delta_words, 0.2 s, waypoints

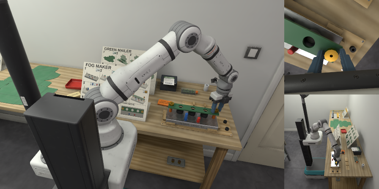R 438 637 781, 0 100 0, 93 0 36, 36. Base. Camera 734, 2 57 82, 100 -3 0

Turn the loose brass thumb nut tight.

R right 0 ccw 13 B500500500
